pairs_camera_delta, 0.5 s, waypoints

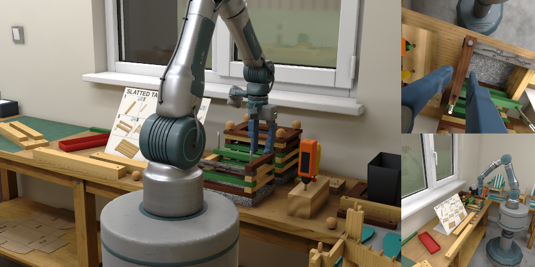R 176 50 1639, -1 97 26, -84 -15 52, 33. Base. Camera 647, 0 -96 -27

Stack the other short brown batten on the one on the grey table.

position x=+5 y=+32 z=+7
